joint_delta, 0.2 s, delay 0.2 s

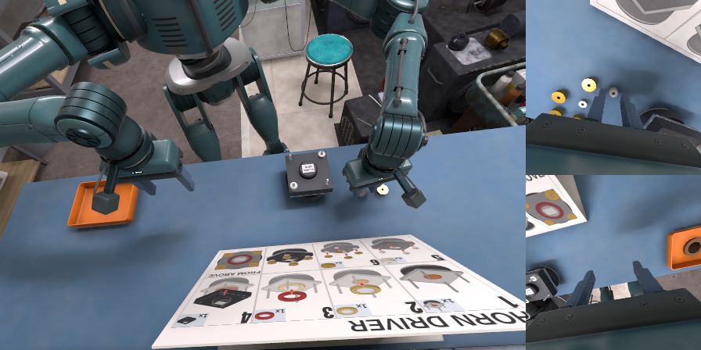R joints 103 47 -92 109 -79 95 -97, 426 -189 164, 0 -1 -100, -36 -93 1, 68. L joints 78 30 -80 72 79 -91 30, 561 184 31, -1 0 -100, -19 -98 0, 27. Torso joints 378. Base. Camera 705 -56 587, -45 8 -89, 41 90 -13

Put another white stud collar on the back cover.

L495499499498497505500500 B500500500
